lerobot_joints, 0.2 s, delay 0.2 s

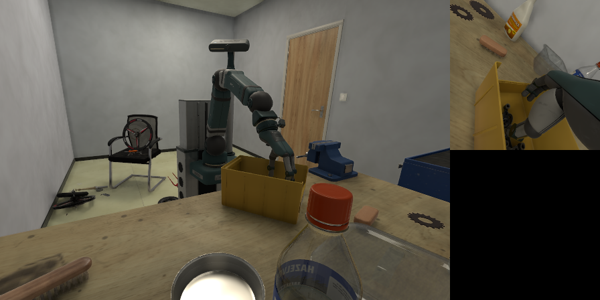R joints 15 11 98 33 -2, 608 -131 87, 1 -2 -100, 97 -23 1, 63, tips 15 7 125, 21 86 125, 4 86 125. Torso joints 468. Camera 991 -598 326, -79 56 -26, 57 82 3
{"j1.pos": 14.8, "j2.pos": 11.0, "j3.pos": 98.4, "j4.pos": 33.0, "j5.pos": -1.7, "grip.pos": 66, "thumb_x.pos": 15.3, "thumb_y.pos": 7.4, "thumb_z.pos": 124.6, "index_x.pos": 21.1, "index_y.pos": 86.0, "index_z.pos": 125.3, "middle_x.pos": 4.2, "middle_y.pos": 85.8, "middle_z.pos": 125.5, "t1.pos": 467.9}

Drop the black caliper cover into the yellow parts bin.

{"j1.pos": 14.8, "j2.pos": 9.8, "j3.pos": 87.4, "j4.pos": 46.2, "j5.pos": 3.1, "grip.pos": 100, "thumb_x.pos": 15.3, "thumb_y.pos": -12.6, "thumb_z.pos": 123.7, "index_x.pos": 21.1, "index_y.pos": 103.2, "index_z.pos": 125.4, "middle_x.pos": 4.2, "middle_y.pos": 105.8, "middle_z.pos": 125.5, "t1.pos": 467.9}
